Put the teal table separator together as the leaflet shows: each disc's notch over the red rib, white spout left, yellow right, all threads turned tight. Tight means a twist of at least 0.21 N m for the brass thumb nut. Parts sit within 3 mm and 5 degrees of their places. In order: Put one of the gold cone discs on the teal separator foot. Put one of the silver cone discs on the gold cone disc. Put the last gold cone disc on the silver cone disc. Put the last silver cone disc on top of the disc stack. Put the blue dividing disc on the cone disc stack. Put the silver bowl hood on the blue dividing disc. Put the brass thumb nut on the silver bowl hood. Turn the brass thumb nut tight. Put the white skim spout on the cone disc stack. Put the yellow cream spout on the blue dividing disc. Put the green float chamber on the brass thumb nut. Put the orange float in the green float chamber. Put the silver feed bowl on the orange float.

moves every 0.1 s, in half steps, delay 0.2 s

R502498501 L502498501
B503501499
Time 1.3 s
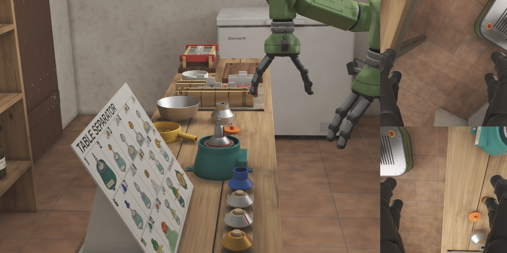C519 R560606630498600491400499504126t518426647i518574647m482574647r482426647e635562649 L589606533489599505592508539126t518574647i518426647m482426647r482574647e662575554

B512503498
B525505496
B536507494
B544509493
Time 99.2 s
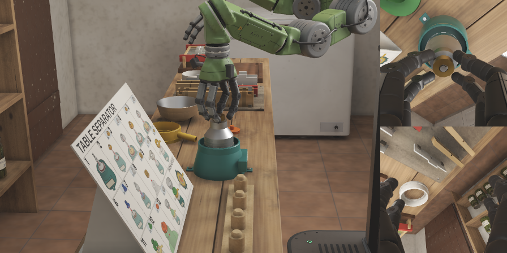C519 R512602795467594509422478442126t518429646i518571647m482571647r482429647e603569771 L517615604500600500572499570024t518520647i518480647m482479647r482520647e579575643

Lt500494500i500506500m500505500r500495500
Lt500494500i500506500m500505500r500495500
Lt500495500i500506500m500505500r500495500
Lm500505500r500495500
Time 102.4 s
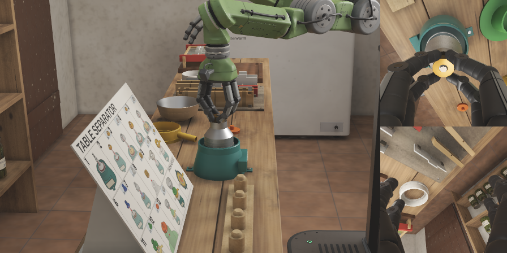C519 R512602795467594509422478442126t518429646i518571647m482571647r482429647e603570771 L517615604500600500416500555004t519509646i518489647m482488646r482512646e582559645

L502498501500608500500t499499500
L502500501500600500500r500499500
L502498501502564501500t500499500
L502498501e498542499
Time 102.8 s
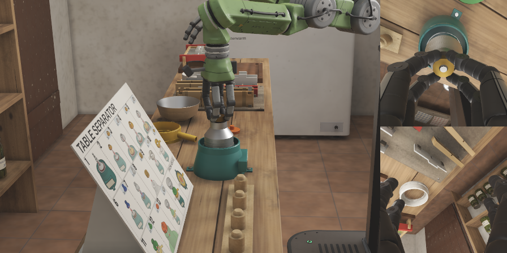C519 R512602795467594509422478442126t518429646i518571647m482571647r482429647e603570771 L517615604500600500479500598005t519510646i518489646m482488647r482512646e582555645

L502500501500504500500i500501500m500500499
hold
Lr500500499
Lt499502500i500499500m500498500r500502500
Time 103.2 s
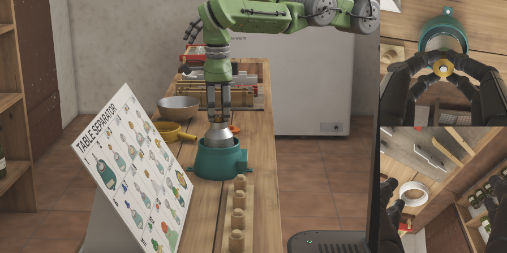C519 R512602795467594509422478442126t518429646i518571647m482571647r482429647e603570771 L517615604500600500498500600005t519510647i518489647m482488646r482512647e582554645

Lt499507500i500495500m500495500r500505500
Lt499510500i500492500m500493500r500507500
Lt500509500i500492500m500494500r500507500
Lt500505500i500493500
Lt500501500r500502500
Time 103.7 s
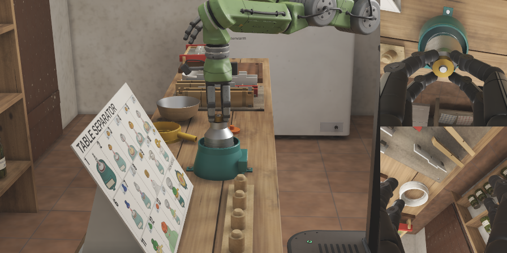C519 R512602795467594509422478442126t518429646i518571647m482571647r482429647e603570771 L517615604500600500498500600017t518517647i518484646m482482646r482517646e582554645

Li500499500
L503496500500494500500
L502496501500458500500i500501500
L502498501500418500500
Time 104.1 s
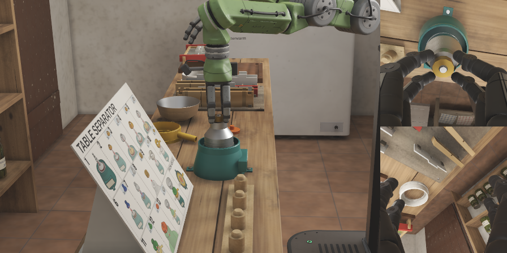C519 R512602795467594509422478442126t518429646i518571647m482571647r482429647e603570771 L517615604500600500498500600025t518520647i518479646m482480646r482520646e582554645

L503500502500398500500
L503498502500394500500
L503498500500394500500
L503498500500394500500
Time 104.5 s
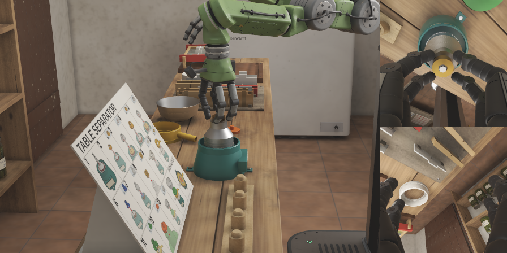C519 R512602795467594509422478442126t518429646i518571647m482571647r482429647e603570771 L517615604500600501443500582024t518520647i518480646m482480646r482520646e582557645

L502498501500394500500
L502498501500394500500
L502500501500394500500
L502498501500394500500
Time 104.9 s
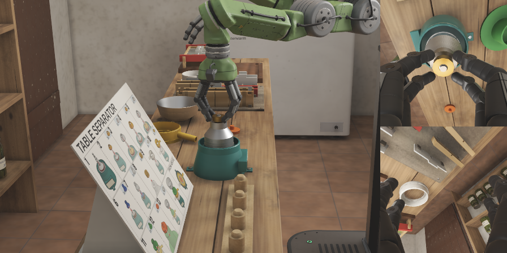C519 R512602795467594509422478442126t518429646i518571647m482571647r482429647e603570771 L517615604500600500402500520024t518520647i518480646m482480646r482520646e582561645

L502498501500394500500
L502498501500394500500
L502498501501394498500
L502498501501394498500
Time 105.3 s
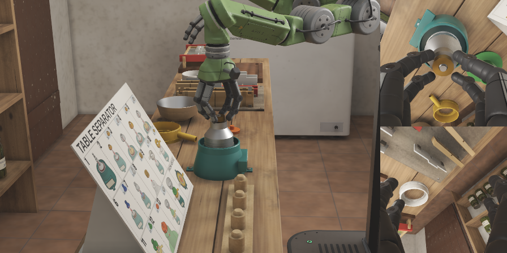C519 R512602795467594509422478442126t518429646i518571647m482571647r482429647e603570771 L517615604499600500416500446024t518520647i518480646m482480646r482520646e581566645

L503498500500394500500
L504498501500396500500
L503498502500396500500
L502498501500394500500
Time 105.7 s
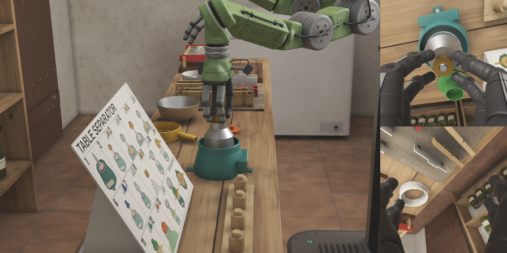C519 R512602795467594509422478442126t518429646i518571647m482571647r482429647e603570771 L517615604500600500477500403024t518520647i518480646m482480646r482520646e580570644

L502498501500394500500
L502498501501394498500
L502498501501394498500e495506496
L502500501500394500500e498500499
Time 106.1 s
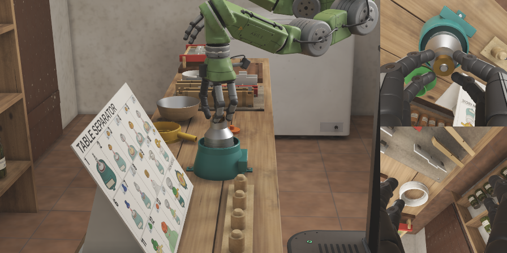C519 R512602795467594509422478442126t518429646i518571647m482571647r482429647e603570771 L517615604500600500551500414024t518520647i518480646m482480646r482520646e580574644

L503498500500394500500e500500500
L504498501500396500500e498500499
L502496501500394500500e498498499
L502498501500394500500e500498500
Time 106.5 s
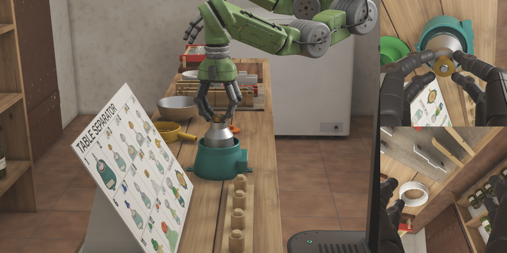C519 R512602795467594509422478442126t518429646i518571647m482571647r482429647e603570771 L517615604500600500597500474024t518520647i518480646m482480646r482520646e579575643

L502498501500394500500e500502500
L502498501500394500500e500502500
L502498501499394502500
L503498500499402502500
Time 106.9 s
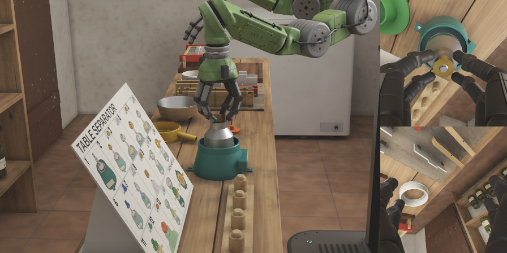C519 R512602795467594509422478442126t518429646i518571647m482571647r482429647e603570771 L517615604500600501588499548024t518520647i518480646m482480646r482520646e579575643

L504498501500438500500
L503498502500476500500
L502498501500496500500
Lt500497500i500502500m500502500r500498500
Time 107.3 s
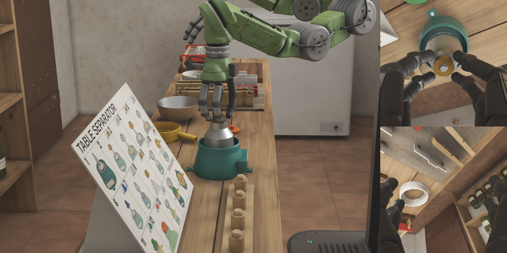C519 R512602795467594509422478442126t518429646i518571647m482571647r482429647e603570771 L517615604500600500548500588024t518520647i518480646m482480646r482520646e579577643

Lt500495500i500504500m500504500r500495500
Lt500495500i500504500
Lt500495500i500504500m500504500r500495500
Lt500496500i500504500m500504500r500495500
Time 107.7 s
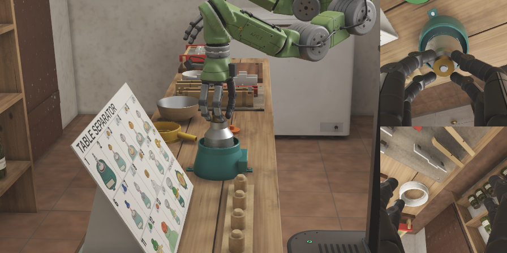C519 R512602795467594509422478442126t518429646i518571647m482571647r482429647e603570771 L517615604500600500548500588018t518516647i518482646m482482646r482517647e579577643

Li500504500m500504500
Li500501500m500501500r500499500
Lt500491496i500511495m500512495r500488494
L502498501500506500500t500485493i500520490m500521490r500479489
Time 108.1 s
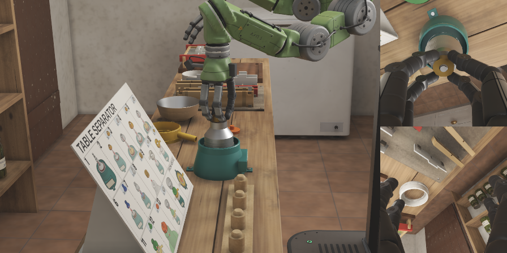C519 R512602795467594509422478442126t518429646i518571647m482571647r482429647e603570771 L517615604500600500548500588010t518513647i518486646m482486647r482514647e579577643

L502498501500542500500t500488495i500516493m500516493r500483492
L502496501500582500500t500492496i500512495m500513494r500486494
L502496501500604500500
L502496501500608500500t499492496i500513494m500513494r500485494
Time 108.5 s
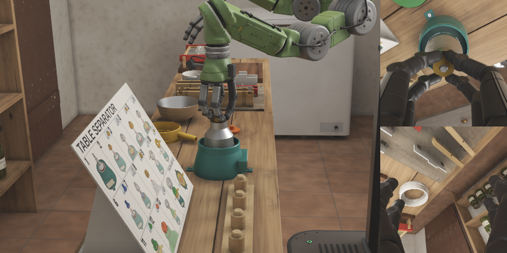C519 R512602795467594509422478442126t518429646i518571647m482571647r482429647e603570771 L517615604500600500564500577002t519508645i518491644m482490645r482510645e579577643

L502496501499606502500t499491495i500514493m500514493r500484492
L502498501499606502500t499490495
L502496501500606500500t499491495
L502496501500608500500r500484493
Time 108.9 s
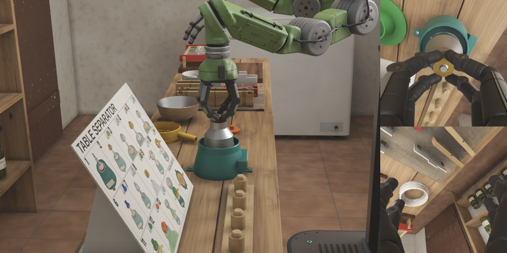C519 R512602795467594509422478442126t518429646i518571647m482571647r482429647e603570771 L517615604500600500599500510002t519508645i518491644m482490645r482510645e580573644

L502496501500606500500
L502496501500606500500t499490495i500515493m500515493r500483492
L502496501500608500500t499489495i500516492m500516492r500482491
L502496501500608500500
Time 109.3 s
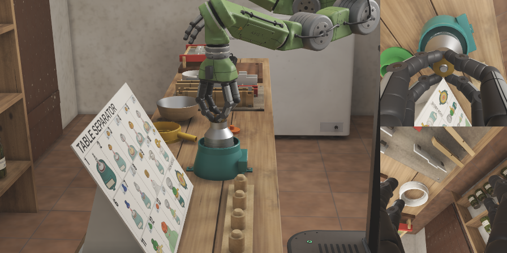C519 R512602795467594509422478442126t518429646i518571647m482571647r482429647e603570771 L517615604500600500578500438002t519508645i518491644m482491644r482510645e580570644

L502496501499606502500
L502496501499606502500
L502496501500606500500
L502496501500608500500t499491495i500515493m500514493r500484492
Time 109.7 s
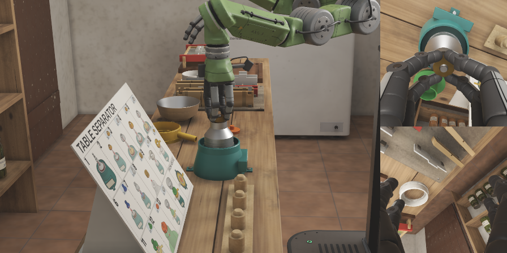C519 R512602795467594509422478442126t518429646i518571647m482571647r482429647e603570771 L517615604500600500512500401001t519508645i518490644m482491644r482510645e581567644

L502496501500608500500
Re497502500 L502496501500606500500e502476501
L502496501499606502500
L502496501499606502500e500496500
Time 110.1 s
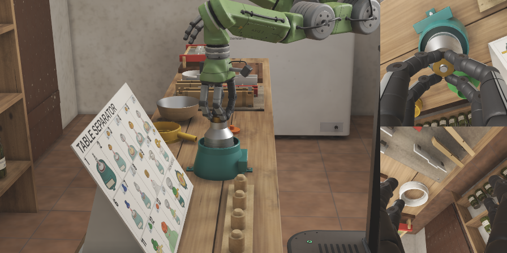C519 R512602795467594509422478442126t518429646i518571647m482571647r482429647e603570771 L517615604500600500439501421002t519508645i518490644m482491644r482510645e582563645

L502496501500606500500
L502496501500608500500t499490495i500516492m500516492r500483492e497502498
Re500494500 L502496501502608501500e497502500
L502496501500604503500
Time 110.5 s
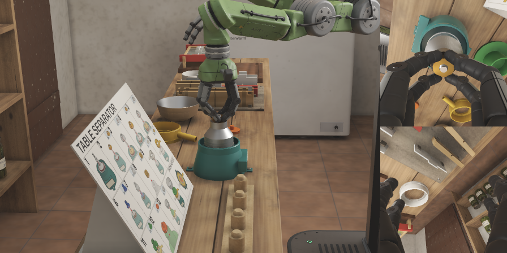C519 R512602795467594509422478442126t518429646i518571647m482571647r482429647e602570771 L517615604501600500401501485002t519508644i518490644m482491644r482510645e582561645

L502496501499590502500e500498500
L502496501499576502500
Re497500500 L502496501500568500500t499492496i500513494m500512494r500486493e496502499
L502496501500566500500t499491496i500515493m500514494r500484493
